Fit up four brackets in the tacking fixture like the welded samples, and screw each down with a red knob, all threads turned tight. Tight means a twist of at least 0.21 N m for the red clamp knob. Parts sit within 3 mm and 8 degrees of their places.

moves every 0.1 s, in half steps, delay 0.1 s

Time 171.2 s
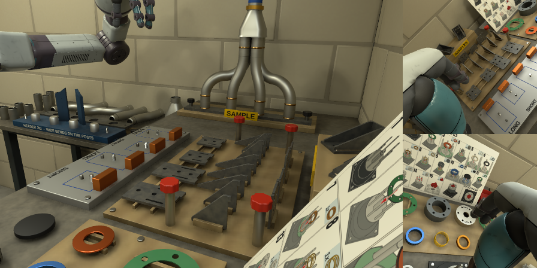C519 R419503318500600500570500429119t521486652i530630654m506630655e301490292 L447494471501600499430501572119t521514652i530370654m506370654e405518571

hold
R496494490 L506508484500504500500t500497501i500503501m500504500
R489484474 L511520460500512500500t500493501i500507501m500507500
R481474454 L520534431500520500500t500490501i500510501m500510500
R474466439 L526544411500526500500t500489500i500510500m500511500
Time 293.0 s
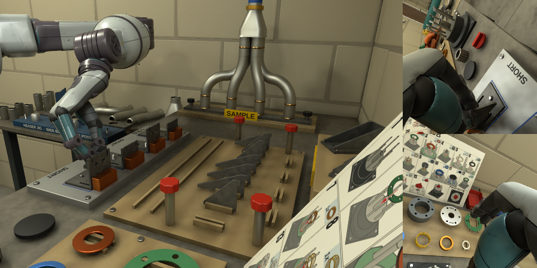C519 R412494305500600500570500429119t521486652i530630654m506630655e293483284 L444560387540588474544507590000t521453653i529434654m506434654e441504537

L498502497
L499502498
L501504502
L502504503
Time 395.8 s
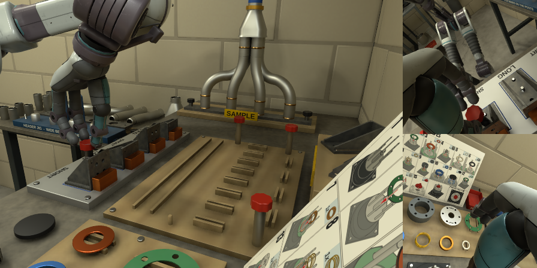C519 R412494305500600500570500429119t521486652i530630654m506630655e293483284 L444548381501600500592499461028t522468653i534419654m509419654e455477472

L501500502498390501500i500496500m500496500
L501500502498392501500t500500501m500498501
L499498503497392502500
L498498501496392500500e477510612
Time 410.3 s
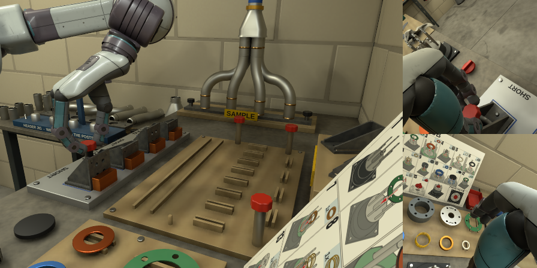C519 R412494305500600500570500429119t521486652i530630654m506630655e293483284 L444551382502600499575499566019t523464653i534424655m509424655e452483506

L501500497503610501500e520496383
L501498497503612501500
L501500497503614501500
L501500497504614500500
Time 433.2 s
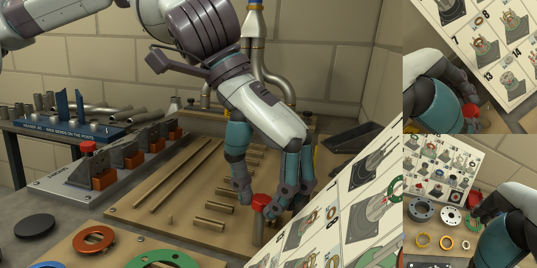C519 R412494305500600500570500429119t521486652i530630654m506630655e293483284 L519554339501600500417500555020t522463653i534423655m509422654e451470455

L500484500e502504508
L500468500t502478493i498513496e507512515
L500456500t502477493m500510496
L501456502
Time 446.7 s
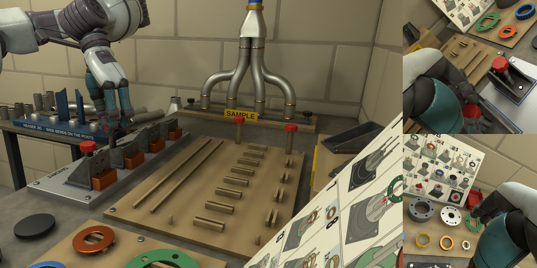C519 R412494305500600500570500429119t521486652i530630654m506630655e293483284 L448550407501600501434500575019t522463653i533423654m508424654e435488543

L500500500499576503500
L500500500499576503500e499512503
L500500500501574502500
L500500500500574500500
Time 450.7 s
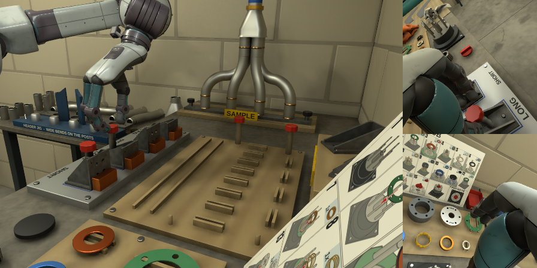C519 R412494305500600500570500429119t521486652i530630654m506630655e293483284 L449548407501600501541499591037t522471653i534414655m509413655e437484538

L500500500499424498500
L500502500499426498500
L498500501498426497500
L497500499498424497500
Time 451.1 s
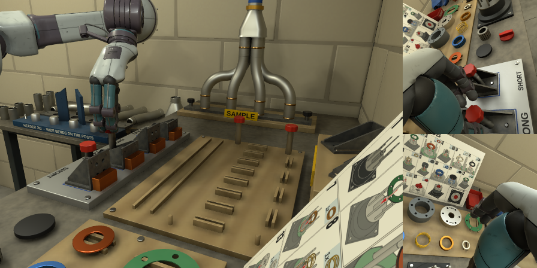C519 R412494305500600500570500429119t521486652i530630654m506630655e293483284 L449548408500600501489499599037t522471653i534414655m509413655e433493546

L499500498499424498500
L499500498499422498500
L499500498501420497500e516424460
L499500498501418497500
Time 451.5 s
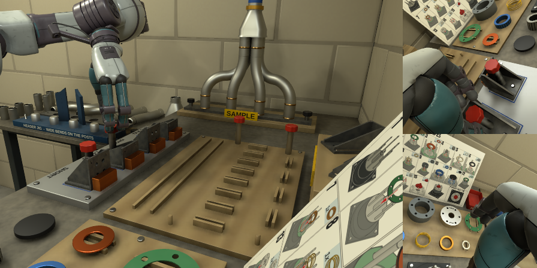C519 R412494305500600500570500429119t521486652i530630654m506630655e293483284 L448548408499600500434500575037t522471653i534413655m509413655e434485542

L499500498501416497500
L499500498501412497500
L499500498502406499500
L499502498503400498500
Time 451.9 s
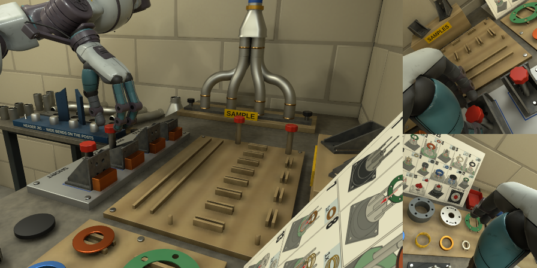C519 R412494305500600500570500429119t521486652i530630654m506630655e293483284 L448548408500600499405500532037t522471653i534413655m509413655e437469530

L500502500503396498500
L499500498503402498500
L499500498503438498500
L500500500504476500500
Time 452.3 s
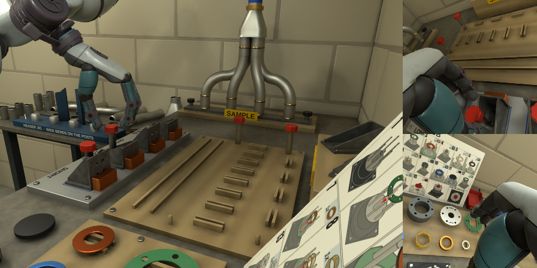C519 R412494304500600500570500429119t521486652i530630654m506630655e293483284 L448548407500600498407499464037t522471653i534413655m509413655e440450503

L499500503503496501500
hold
L500502500t500497500i500502500m500503500
L500510500t500494500i500505500m500505500
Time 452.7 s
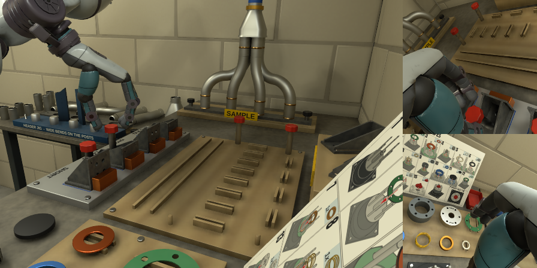C519 R412494305500600500570500429119t521486652i530630654m506630655e293483284 L448548407500600500411500453037t522471653i534413655m509413655e440448498

L500516500m500505500
L500514500t500495500i500505500m500506500
Lt500499500i500505500m500505500
Lt500501500i500505500m500506500
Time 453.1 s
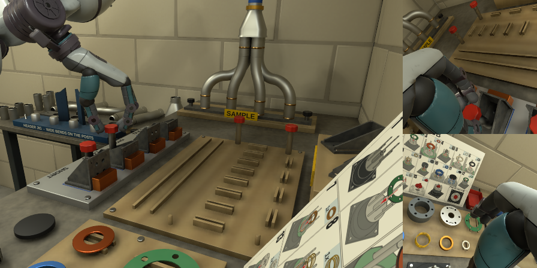C519 R412494305500600500570500429119t521486652i530630654m506630655e293483284 L448550407500600500411500454026t522465653i534419655m509419655e440448497

Li500505500m500502500
Lt500499500i499501500
Lt501488498i499504499m500505498
Lt501480494i498507497m499509496
L500500500500510500500t501482495
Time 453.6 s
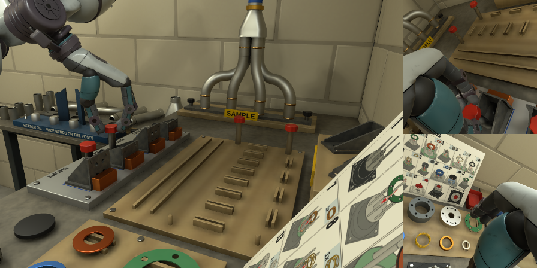C519 R412494305500600500570500429119t521486652i530630654m506630655e293483284 L448550407500600500411500454021t522464653i534423655m509423655e440448497

L501500502500548500500t501482495i499509497m499510496
L501500502500586500500e497556614
L499500503498604501500
L501500502498604501500t502479494i498510497m500511496
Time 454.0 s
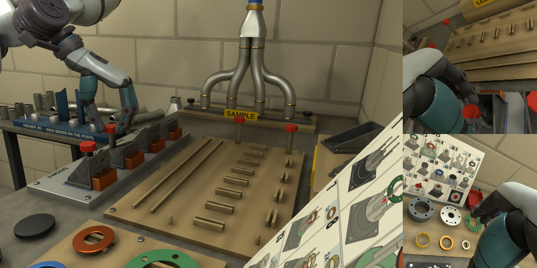C519 R412494304500600500570500429119t521486652i530630654m506630655e293483284 L448551407500600501400500492020t522463653i534423654m508423654e440453507

L501500502498596501500t501476493i498512497
L501500502498590501500t501475492i498512496m500512495
L501500502498586501500
L501500502498582501500
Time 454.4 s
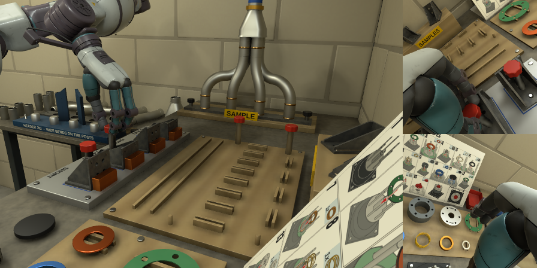C519 R412494305500600500570500429119t521486652i530630654m506630655e293483284 L448550407501600501417500555019t523463653i534423654m509424655e437473533

L500500500497580502500
L500500500497578502500
L500500500498576501500
L500500500499574503500
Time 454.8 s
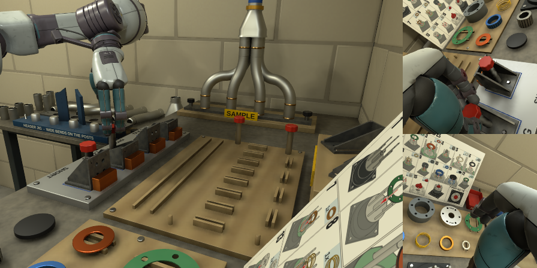C519 R412494305500600500570500429119t521486652i530630654m506630655e293483284 L448550408502600500459501591019t522463653i534423654m509424655e433492546

L500500500501574502500
L500500500501574502500e512480481
L500500500501574502500
L501500502499576503500
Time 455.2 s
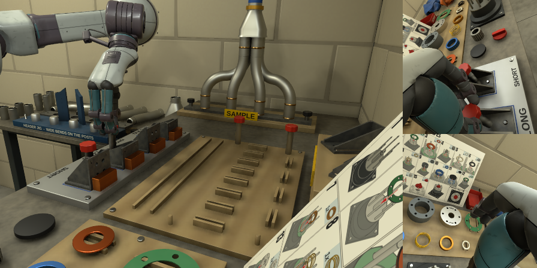C519 R412494305500600500570500429119t521486652i530630654m506630655e293483284 L449550408502600500509500600019t522463653i534423654m509424655e434492545

L500500500501578502500
L500500500501582502500
L500500500503590501500
L500500500501598502500
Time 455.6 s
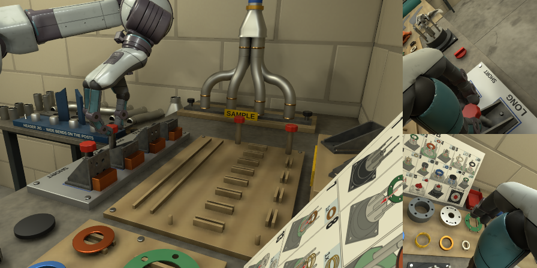C519 R412494305500600500570500429119t521486652i530630654m506630655e293483284 L449551407501600499561500579019t522463653i534423654m509423655e439483535

L500500500503606501500
L500500500503610501500
L500500500502612499500
L500500500502612499500
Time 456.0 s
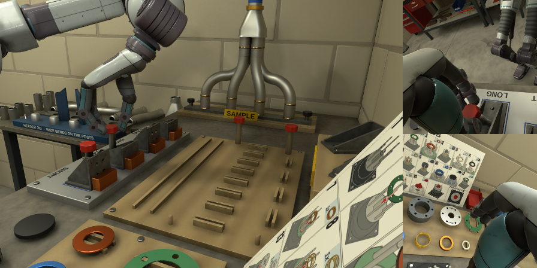C519 R412494305500600500570500429119t521486652i530630654m506630655e293483284 L449551407501600499599499517019t522463653i534423654m509423655e446473515

L500500500502612499500
L500500500503612498500
L500500500503612498500
L501500502503610498500
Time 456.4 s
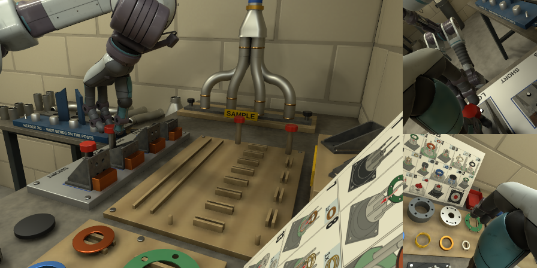C519 R412494305500600500570500429119t521486652i530630654m506630655e293483284 L448551407500600499581499442019t522463653i534423654m509424655e450468495

L501500502502584499500
L501500502501542497500
hold
hold
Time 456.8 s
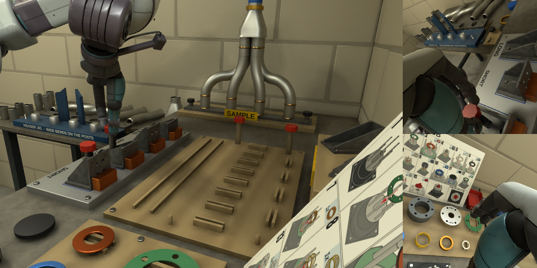C519 R412494305500600500570500429119t521486652i530630654m506630655e293483284 L448551407500600499545500411019t522463653i534423654m509424655e451466486

L501498502t500477493i498511497m499512495
L501496502t500489497i499505499m499506498
L501494502500498500500t500501500i500500499m500501500
L501488502500484500500i500499500m500499500
L500484500500466500500
L500488500499436498500t500500499i500499500m500499499
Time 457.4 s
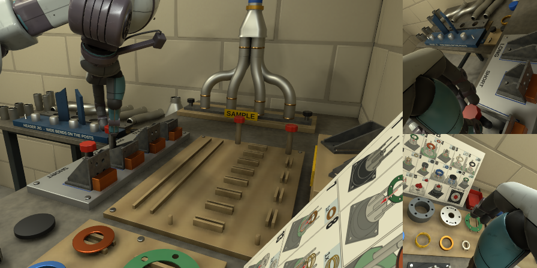C519 R412494305500600500570500429119t521486652i530630654m506630655e293483284 L448550407500600500549500413023t522466653i534422654m509422655e450465486

L500498500500410500500t500501500i500498500
L501502502500394500500t500505500i500495500m500495500
L501502502498390501500t500506500i500492500m500491500
L501500502498390501500t500504500m500493500
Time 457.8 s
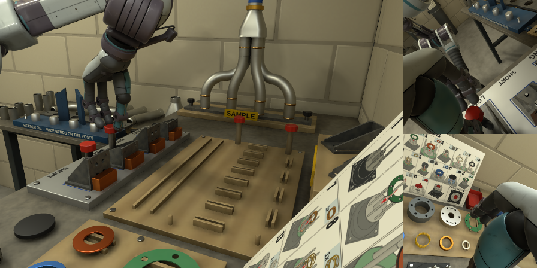C519 R412494305500600500570500429119t521486652i530630654m506630655e293483284 L448549407501600500588499452026t522467653i534420654m509420654e450467494

L501500502498390501500
L500498500497390499500
L498500501497392499500
L498500501497394499500
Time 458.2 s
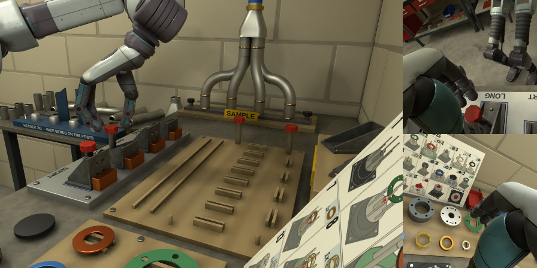C519 R412494305500600500570500429119t521486652i530630654m506630655e293483284 L449549407501600501596498527037t522471653i534414654m509414655e446472514

L501500502497396499500
L500498500496404500500
L497500499496414500500
L497500499496418498500
